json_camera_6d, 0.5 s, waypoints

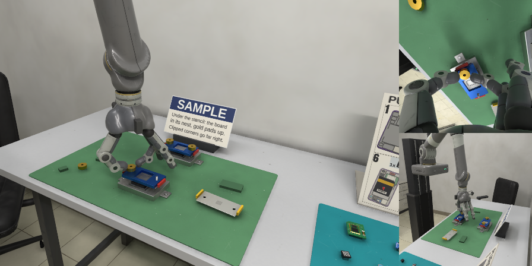R -176 88 715, -6 91 41, 84 -18 51, 20, tips 0 -24 158, 30 96 176, 0 20 160, -30 102 174. Camera 1254, 6 -91 -41
{"arm": {"position": [-0.176, 0.088, 0.715], "rotation": [-0.541, -0.372, 0.754, 0.839, -0.177, 0.515], "gripper": 0.020, "thumb": [0.000, -0.024, 0.158], "index": [0.030, 0.096, 0.176], "middle": [0.000, 0.020, 0.160], "ring": [-0.030, 0.102, 0.174]}}

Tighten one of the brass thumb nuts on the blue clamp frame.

{"arm": {"position": [-0.178, 0.088, 0.715], "rotation": [-0.996, -0.026, -0.087, -0.069, -0.413, 0.908], "gripper": 0.022, "thumb": [0.000, -0.024, 0.158], "index": [0.030, 0.117, 0.163], "middle": [0.000, 0.022, 0.160], "ring": [-0.030, 0.120, 0.162]}}
